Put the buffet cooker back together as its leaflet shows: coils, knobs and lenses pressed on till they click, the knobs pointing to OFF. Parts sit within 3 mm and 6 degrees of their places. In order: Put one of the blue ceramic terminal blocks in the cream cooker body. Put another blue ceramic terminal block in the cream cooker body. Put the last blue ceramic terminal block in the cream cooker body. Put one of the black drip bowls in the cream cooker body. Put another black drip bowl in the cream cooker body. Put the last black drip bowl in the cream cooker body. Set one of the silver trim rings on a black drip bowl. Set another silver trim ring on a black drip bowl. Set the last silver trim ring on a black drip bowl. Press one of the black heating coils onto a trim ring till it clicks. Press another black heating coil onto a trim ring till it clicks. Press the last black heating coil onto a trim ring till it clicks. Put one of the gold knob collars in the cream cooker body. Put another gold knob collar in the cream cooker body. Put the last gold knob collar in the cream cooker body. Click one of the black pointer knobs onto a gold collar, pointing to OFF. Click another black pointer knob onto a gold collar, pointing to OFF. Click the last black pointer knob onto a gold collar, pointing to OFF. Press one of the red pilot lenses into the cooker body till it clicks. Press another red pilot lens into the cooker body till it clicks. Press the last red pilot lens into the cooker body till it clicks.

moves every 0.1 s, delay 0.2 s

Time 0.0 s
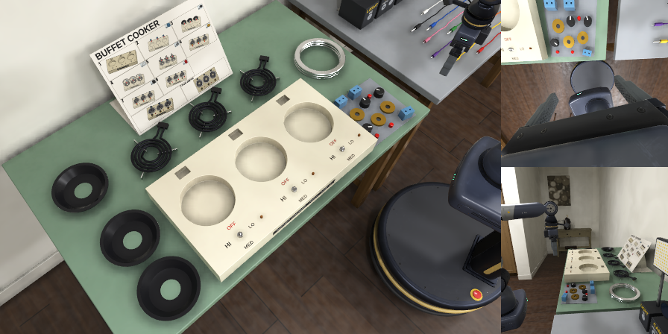C560 R641701449499600500557500582110e710641400

hold
R500498500
R500492500e500492500
R501484500e500483500
R501477501e500478500
R500473501e500479500
R500476500e500480500
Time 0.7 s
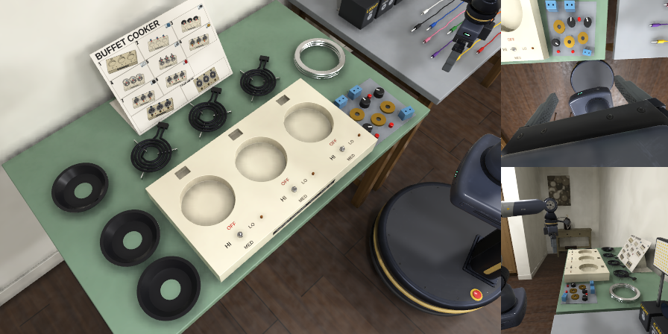C560 R641696449499600500557500582110e710638400

R501479500e500480500
R501480500e500479500
R500479501e500479500
R500480500e500480500
R500482500e500480500
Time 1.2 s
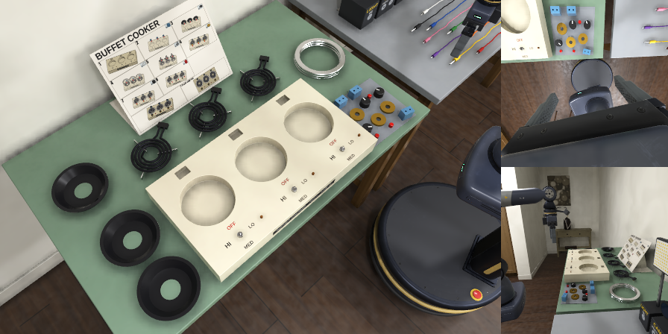C560 R641683449499600500557500582110e710626400

R501488500e500481500
hold
hold
hold
hold
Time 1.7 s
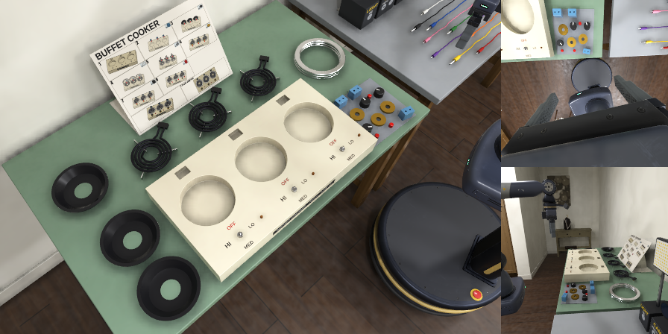C560 R641677449500600500557500582110e710617400

hold
B500501500
B502504499
B505510497
B508517496
B511523495
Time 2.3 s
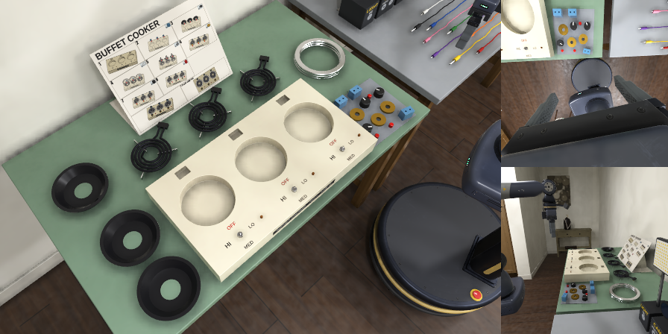C560 R641677448499600500557500582110e710617399

B513528493
B516535491
B519540490
B521545489
B523549488
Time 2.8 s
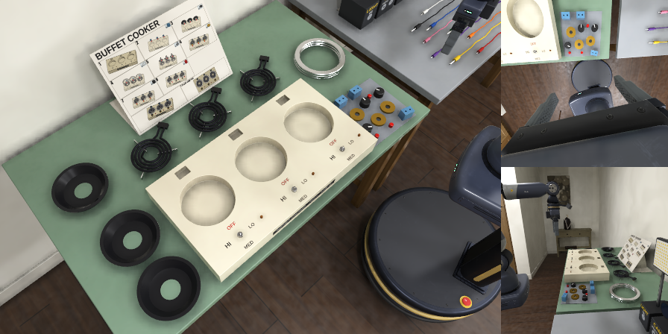C560 R629677443499600500559500581110e697617392

B526553487
B527556487
B529560485
B530563484
B530564484
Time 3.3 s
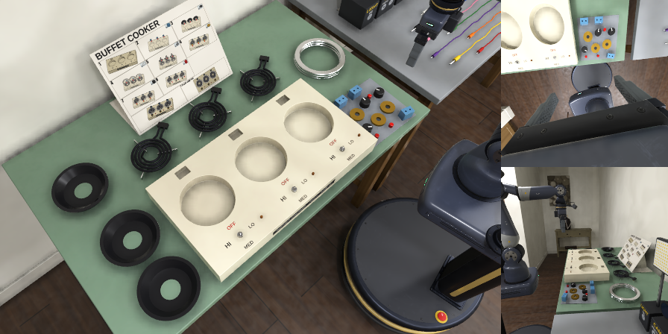C560 R605677432499600500563500578110e670617378

B531564485
B532565484
B531565484
B530564484
B529562485
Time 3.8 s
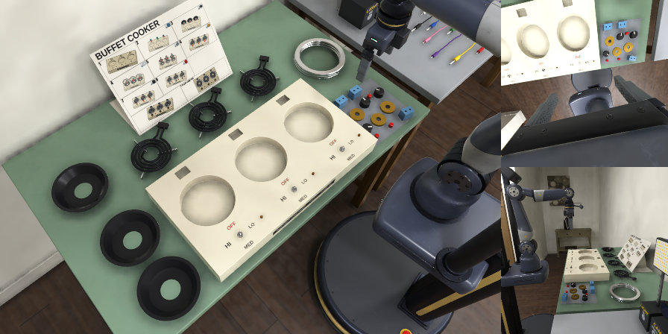C560 R573677420499600501567500574110e635617362

B529560485
B528558486
B526554487
B524551487
R501499501 B522547488
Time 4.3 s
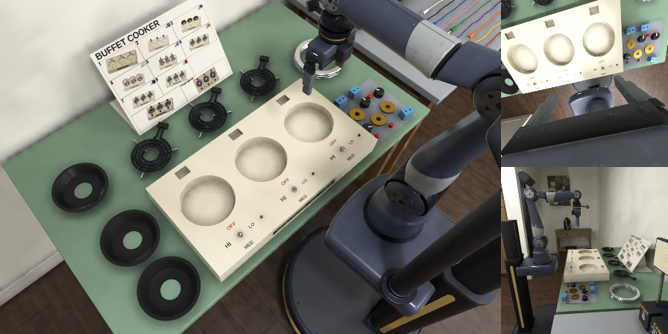C560 R542677410500600501571500570110e601617349

B520543490
B517536492
B515531492
B512525493
B509519495
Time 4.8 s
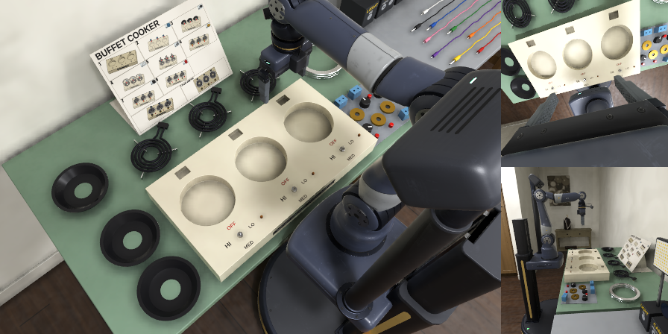C560 R519677404500600501574500567110e576617341

B506513497
B503507499
hold
hold
hold
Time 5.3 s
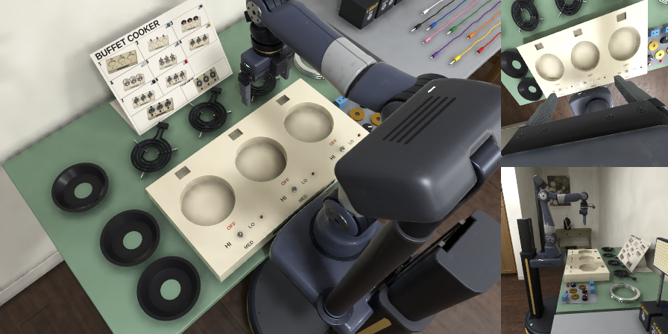C560 R511677402500600501575500566110e566617338

hold
R501495501500500500460
R504492503500500500460
R511497510500500500460
R519505518500500500460
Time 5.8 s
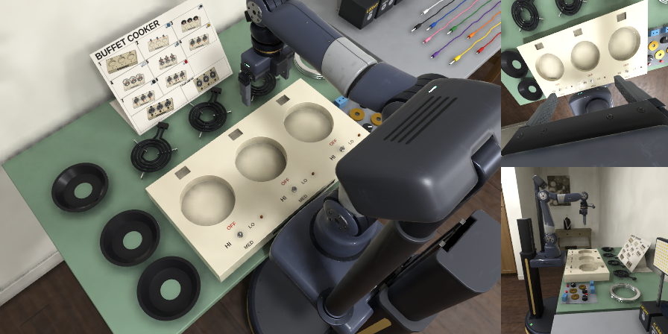C560 R511676402500600501575500566110e566617338

R529515528500500500463
R536524535500501500500
R540530538
R540533538
R541534538
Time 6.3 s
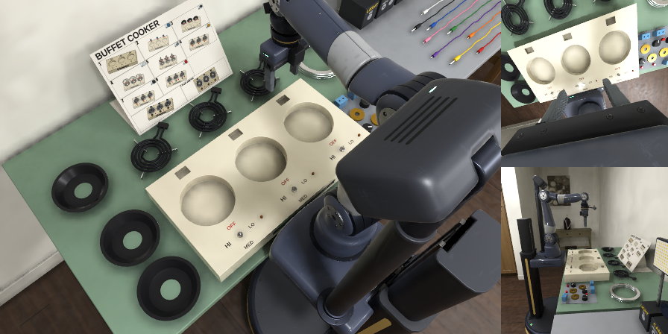C560 R523681413499600500576500565065e563617340

R540533539
R541534539500501499500
R540534538
R540534539501501500500
R541534540
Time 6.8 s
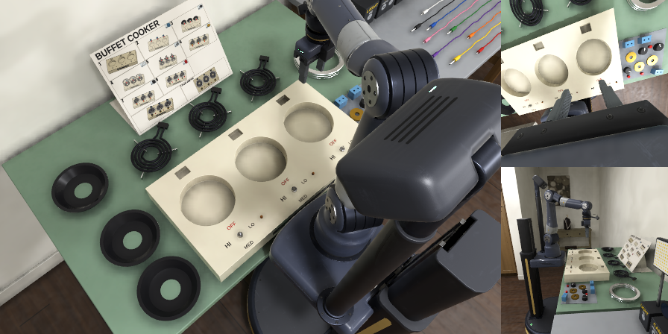C560 R545699435499600500576501565055e559618355

R540534538
R539536537501501499500
R537541536
R533545533
R527550527
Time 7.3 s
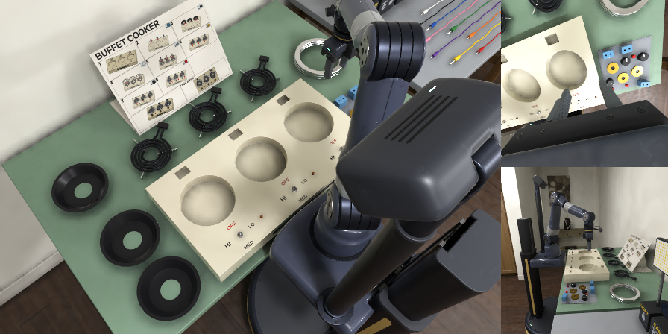C560 R566718455499600500577501564055e563625379

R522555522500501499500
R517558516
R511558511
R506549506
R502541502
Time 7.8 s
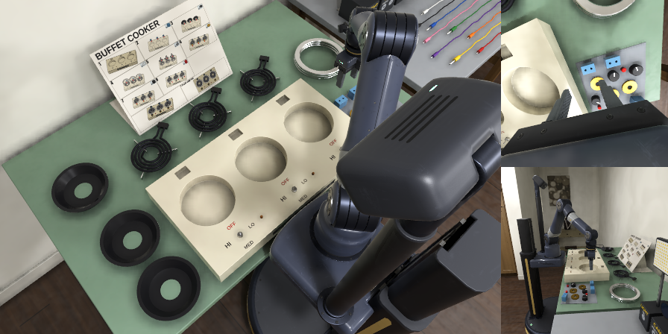C560 R580747469500600499578501563055e570639402

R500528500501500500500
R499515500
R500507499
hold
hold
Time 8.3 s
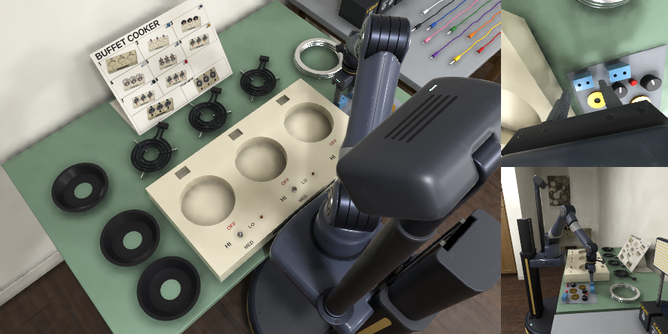C560 R582766471500600500578500562055e573649411

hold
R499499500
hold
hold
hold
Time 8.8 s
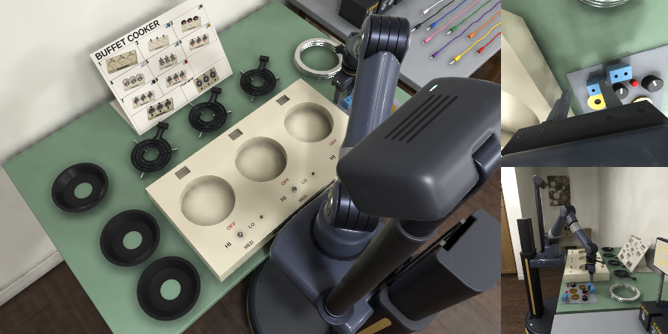C560 R582766471500600500578500563055e573649411

hold
hold
R500499499
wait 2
R501495499500507500486
R501491499500515500500
R502489500500523500500
R504491500500530500500
R506493500500534500500
R507495500500535499500
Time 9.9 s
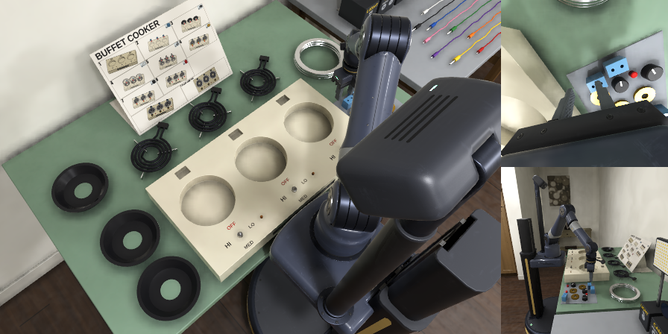C560 R583763471500600500589500545041e573648410

R508497500500534499500
R508499500500534500500
R508501500500534500500
R507504501500533500500
R505506501500534500500
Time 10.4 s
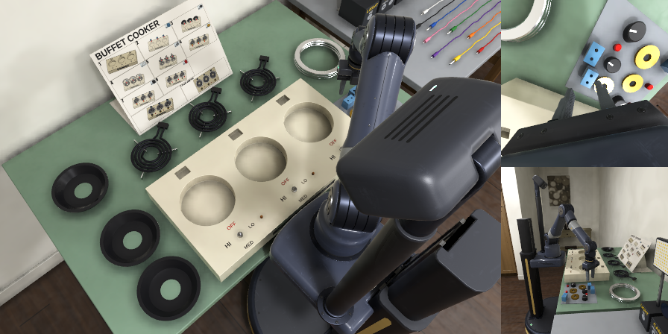C560 R586761471500600500598500482041e575647409

R504507500500534499500
R502507499500528499500
R501507499501522500500
R500505499501513500500
hold
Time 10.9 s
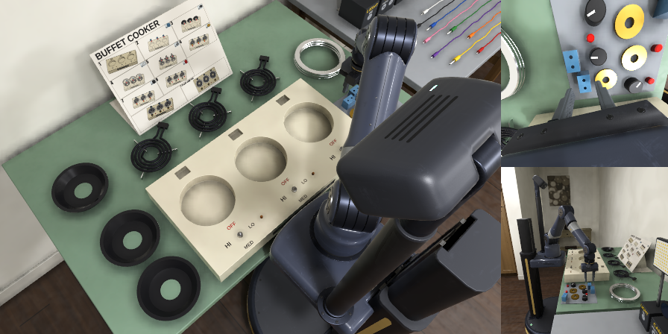C560 R589765472500600500571500429041e576649411

hold
hold
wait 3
R500503499
R500507499
R500511500
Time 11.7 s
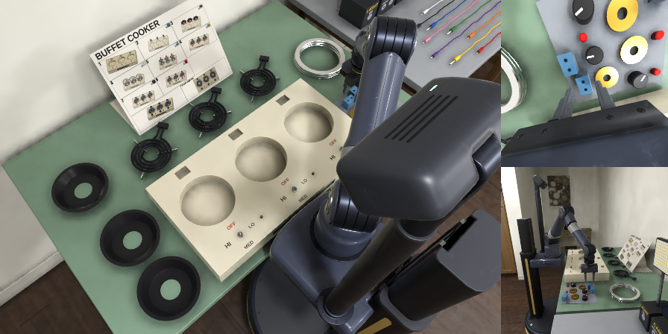C560 R589766472500600500562500422041e576650411

R500513500
R500511499
R500507499
R500503500500500500500
hold
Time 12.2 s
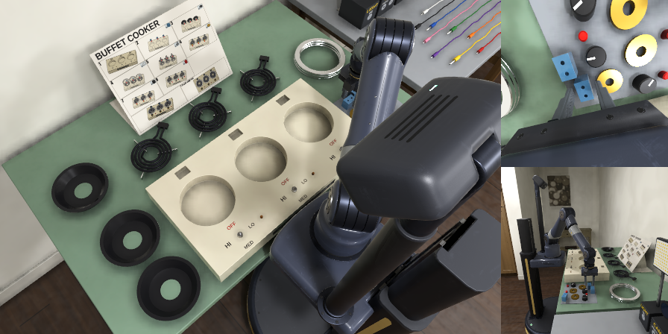C560 R589772472500600500562500422041e577653414

hold
R500499499500500500475
hold
hold
hold
hold
